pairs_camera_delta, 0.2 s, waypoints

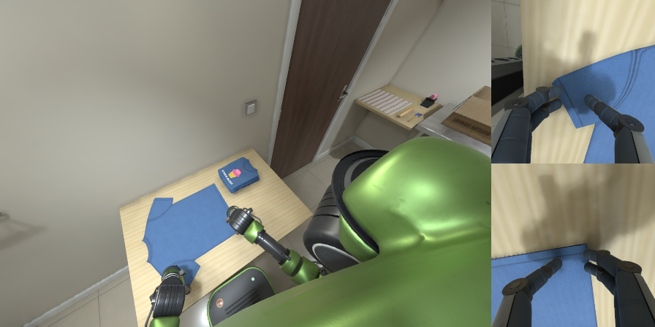R -47 314 834, 0 63 77, 47 68 -56, 31, tips 0 -25 146, 12 23 147, -12 24 147. L -262 495 686, 0 63 78, -59 -63 51, 32, tips 0 25 146, 12 -24 147, -12 -24 147. Base. Camera 1737, 0 -63 -78

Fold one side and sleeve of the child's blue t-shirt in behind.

R: position x=-1 y=+1 z=+1 rotation rx=+0.1 ry=-0.1 rz=+0.1 grip=+1 thumb thumb_x=+0 thumb_y=+0 thumb_z=+0 index index_x=+0 index_y=+0 index_z=+0 middle middle_x=+0 middle_y=+0 middle_z=+0 | L: position x=+0 y=+2 z=+1 grip=+1 thumb thumb_x=+0 thumb_y=+0 thumb_z=+0 index index_x=+0 index_y=+0 index_z=+0 middle middle_x=+0 middle_y=+0 middle_z=+0 | base forward=+0 left=+0 turn_left=+0.0
